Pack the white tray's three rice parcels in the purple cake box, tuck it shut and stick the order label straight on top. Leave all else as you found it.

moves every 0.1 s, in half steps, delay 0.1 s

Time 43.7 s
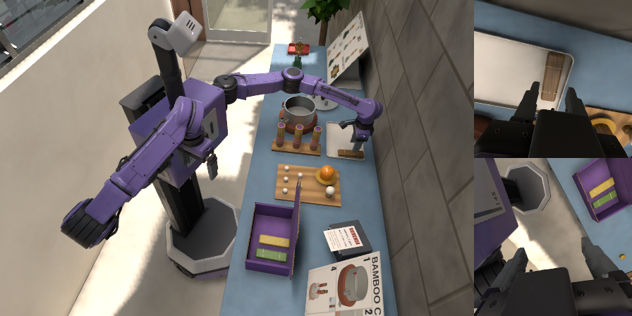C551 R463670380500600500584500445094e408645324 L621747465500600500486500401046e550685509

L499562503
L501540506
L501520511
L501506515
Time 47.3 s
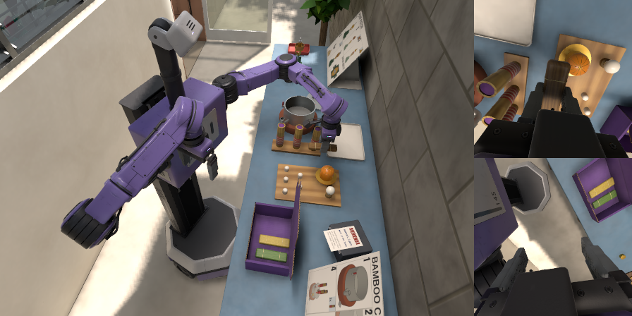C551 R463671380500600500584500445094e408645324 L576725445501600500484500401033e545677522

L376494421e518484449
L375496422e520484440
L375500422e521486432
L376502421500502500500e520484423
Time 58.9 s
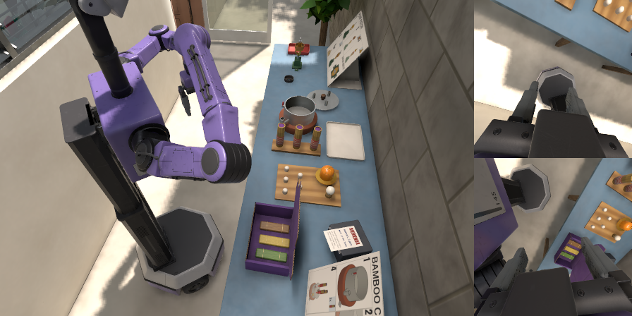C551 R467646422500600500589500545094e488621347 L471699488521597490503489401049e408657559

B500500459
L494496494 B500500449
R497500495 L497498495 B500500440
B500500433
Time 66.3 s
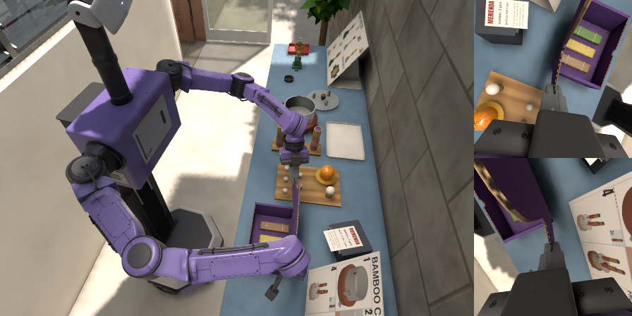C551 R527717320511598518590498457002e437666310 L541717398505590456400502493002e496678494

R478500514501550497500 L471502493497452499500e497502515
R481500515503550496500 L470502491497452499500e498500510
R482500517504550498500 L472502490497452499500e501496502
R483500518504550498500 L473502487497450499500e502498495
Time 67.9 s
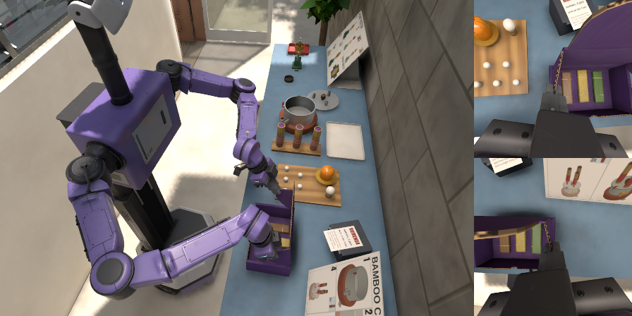C551 R518718332531595497498498400002e423665301 L526718388551585483465502406002e496678482

R485510519503534480500 L480512484491466482500
R487510514501524481500 L481512490491476482500
R485512510501516481500 L484514495492484481500
R486514508500508482500 L484516500495494482500
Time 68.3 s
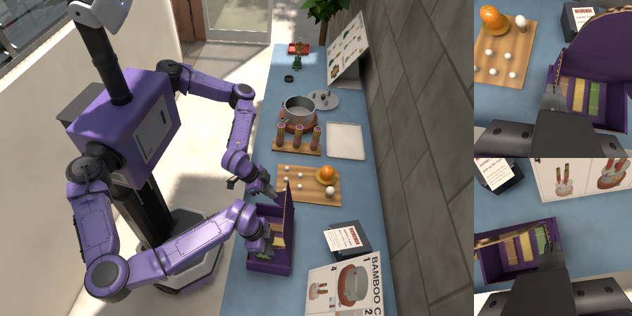C551 R516720335541591491478501403002e420665299 L523720386562578490485499401002e496680475

R485514506497504481500 L485516501494498480500
R484514504497500481500 L485516501496500480500
R484514504497500481500e468518490 L486516503496500480500e492520502
R486516503495498482500 L486518503496500480500
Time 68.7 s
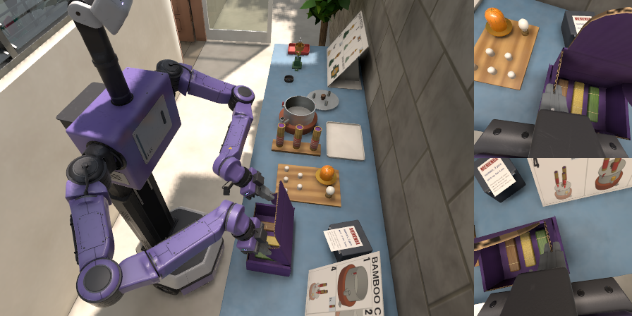C551 R513722336551585489474502403002e415667297 L520723386570570490488498401002e495681474

R486516503495498482500 L486518503496502480500
R488516502495498482500 L488518504498502479500
R488516502495498482500 L488518504498502479500
R488516502495498482500 L488520504498502479500
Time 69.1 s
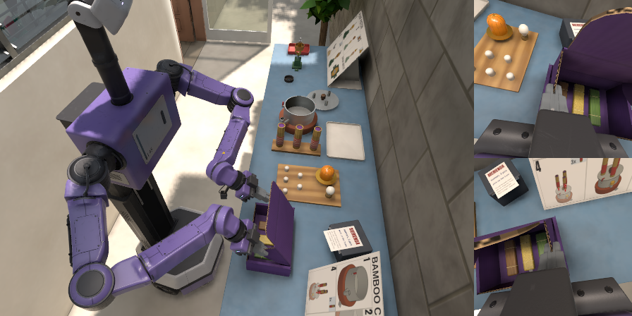C551 R511725336561578487476503403002e409670296 L518725386578562488487497401002e494684475

R488518502495498482500 L488520504496502480500
R488518502495498482500 L488520504498502479500
R488518502495498482500 L490520503498502479500
R489518501495498482500 L490520503498502479500
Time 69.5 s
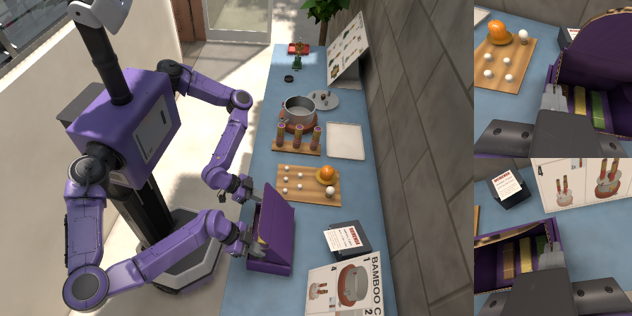C551 R509727336570570485477503403002e405671295 L517729387585552486485497401002e493686474

R489516501496498484500 L492520502497502481500
R492512502 L494514501497502486500
R496506502498500496500
R498502501500500500500
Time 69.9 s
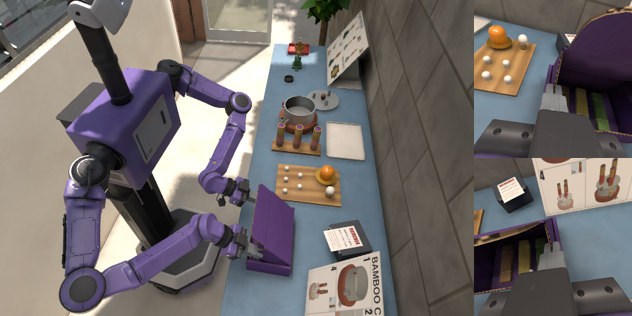C551 R508730336577561484478502402002e402673295 L516731387589542484484497401002e492688473

hold
hold
hold
R498500501499500503516
hold
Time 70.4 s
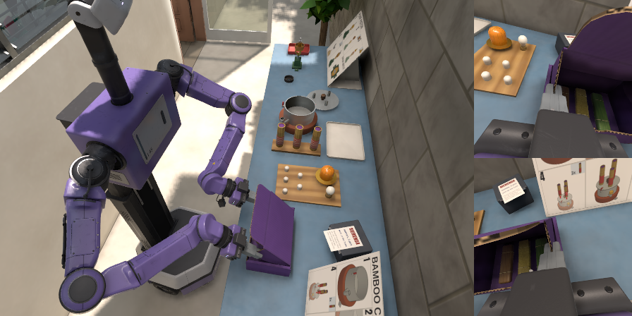C551 R508730336578561484478503402002e402674295 L515732387590541484484497401002e492689473

hold
R500500500
R489492501
R472476506
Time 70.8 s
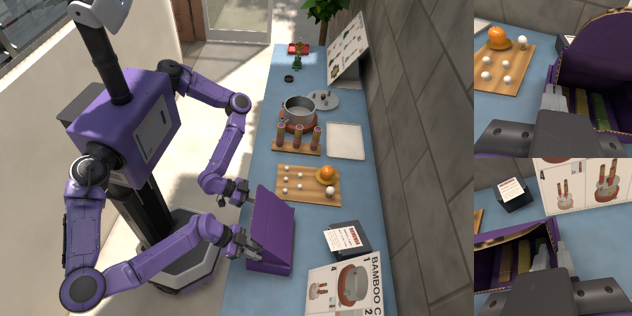C551 R508730337577561484478502402018e402674295 L515732387590540484484498401002e492689473

R456462503499496503504
R452456494497490506500
R464462474492480511500
R478470455489470517500
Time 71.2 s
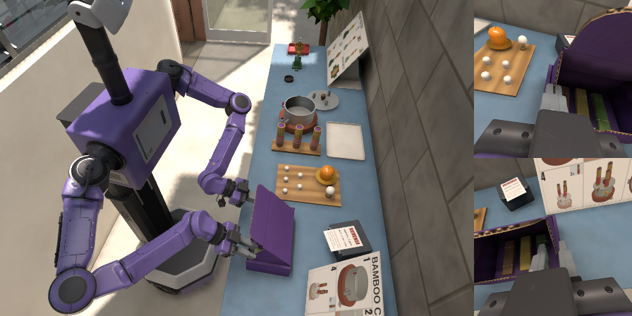C551 R502725337577562485480501402022e397670294 L515732387590540484484498401002e492689473

R495474444486464521500
R502474440484460522500
R507468449484458522506
R509462461484458522500
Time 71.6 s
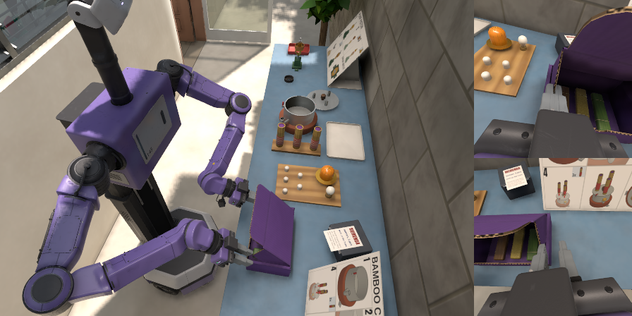C551 R500721329572570494499493400022e389664293 L515732387590541484484498401002e492689473

R512454476484458522514
R510450490485458524500
R513446502485456524513
R513442511484456525500e544494502
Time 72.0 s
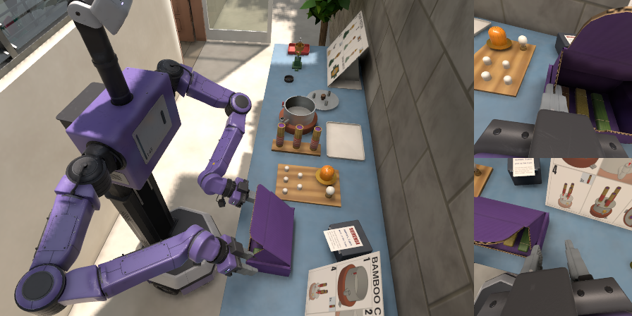C551 R501714324563578503523485404041e389660292 L515732387590541484484498401002e492689473

R514440518484456525514
R515440524484458525500
R516444530485458524513
R519448535484458522500
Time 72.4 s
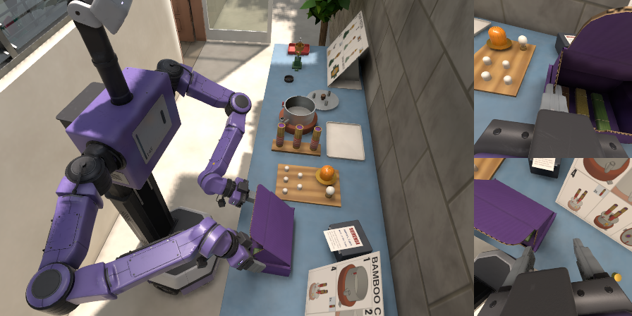C551 R503705326550586510548482414068e397659293 L515732387590541484484498401002e492689473

R520456542483458523500
R520466546483458523500
R522474550484460525500
R524482553484460525500
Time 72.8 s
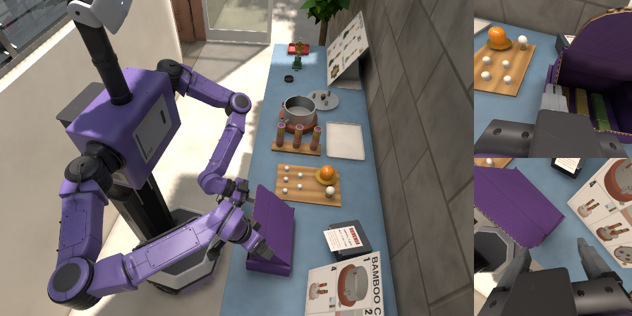C551 R506697332535593512569482430081e410656295 L515732387590541484484498401002e492689473

R524488558484458525500
R526494561484458522500
R526498566484458522500e589488552
R526500566484460522500
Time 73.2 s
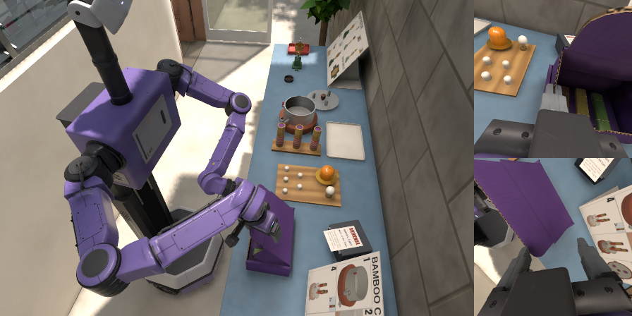C551 R510695341519598510586488450081e424652301 L515732387590541484484498401002e492689473

R526502566484460522500
R523504560484460522500
R520516559487468518500
R519532560492480511500
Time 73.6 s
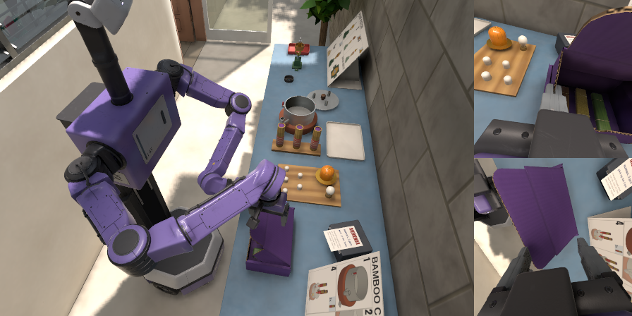C551 R515695352505600504596496472081e438650311 L515732387590541484484498401002e492689473

R510544553496490505500e534520534
R499550537e514526513
R487550518e497532495
R477548508
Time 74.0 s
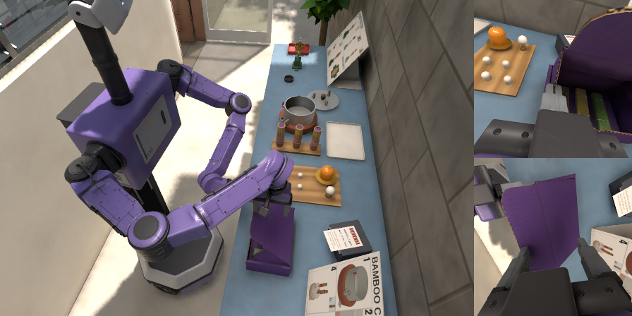C551 R517701361500600500598500481081e445651318 L515732387590541484484498401002e492689473

R475550504
R480556504
R486560503
R494560501
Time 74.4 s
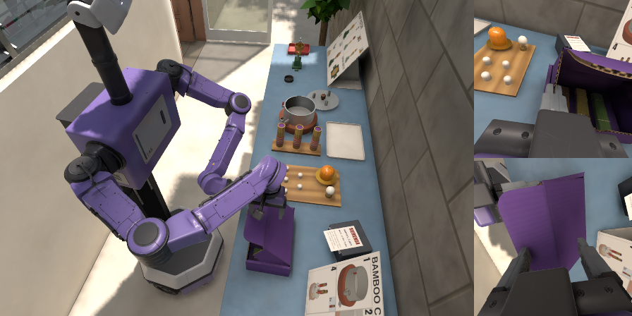C551 R513708362500600500598501481082e443655316 L515732387590540484484498401002e492689473

R502558499
R510554497e502530504
R512544496e503530505
hold
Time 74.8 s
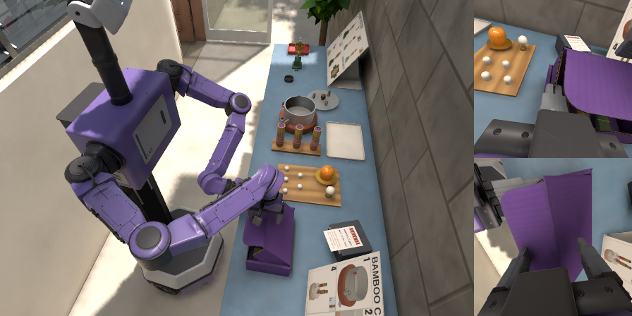C551 R513717362499600500598501482081e443659316 L515732387590540484484498401002e492689473

R502508499
R496490500
R489476501
R489470501
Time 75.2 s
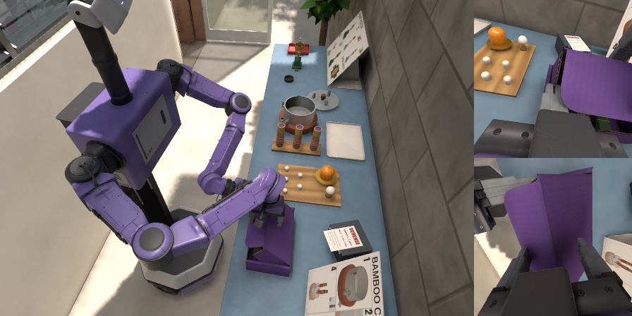C551 R513720362499600500598501482081e443661316 L515732387590540484484498401002e492689473

R489474501
hold
hold
hold
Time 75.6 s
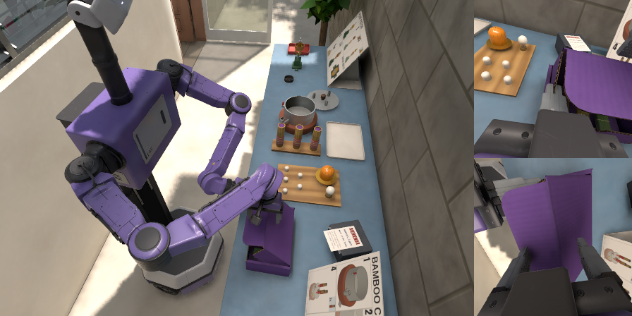C551 R512715362500600500598500481081e442658315 L515732387590541484484498401002e492689473

hold
L500500500500500500514
hold
hold
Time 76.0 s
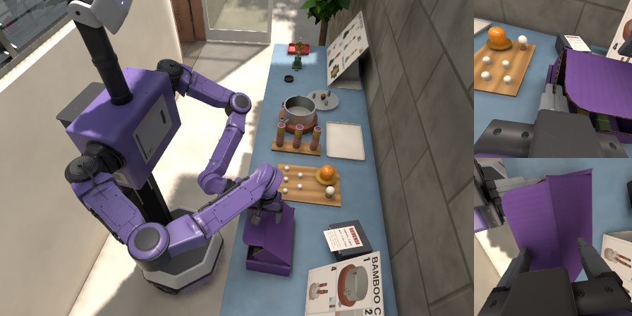C551 R512715362500600500598500481081e442658315 L515732387590540484484498401015e492689473

hold
L486498503
L464494505e488524504
L450490517498500505500
L451490531497502511500
